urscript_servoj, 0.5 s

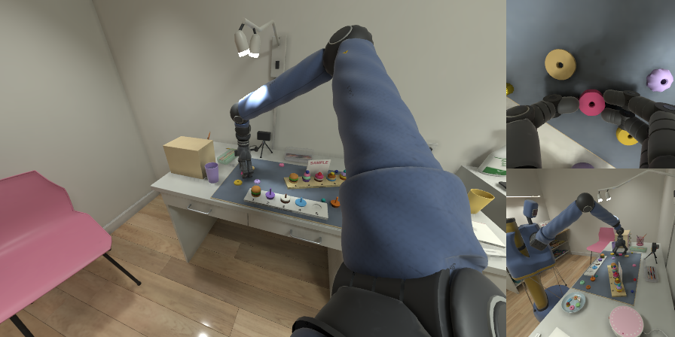R joints -47 139 24 94 -54 28 -29, 797 -507 11, 0 0 -100, -95 31 0, 33, tips 0 -28 159, 15 28 160, -15 27 160. Torso joints 446. Base. Head -37 31. Camera 127 -61 534, 68 -52 -52, -60 -80 0
servoj([-0.8249, 2.4180, 0.4170, 1.6407, -0.9341, 0.4873, -0.5002])
rq_move(199)
set_thumb([0.000, -0.028, 0.159])
set_index([0.015, 0.028, 0.160])
set_middle([-0.015, 0.027, 0.160])
set_torso([0.446])
set_base([0.000, 0.000, 0.0000])
set_head([-0.6495, 0.5401])

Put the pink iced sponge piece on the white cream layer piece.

servoj([-0.8103, 2.4194, 0.4153, 1.6442, -0.9422, 0.4956, -0.5014])
rq_move(206)
set_thumb([0.000, -0.027, 0.157])
set_index([0.015, 0.025, 0.159])
set_middle([-0.015, 0.024, 0.159])
set_base([0.000, 0.000, 0.0002])
set_head([-0.6467, 0.5419])
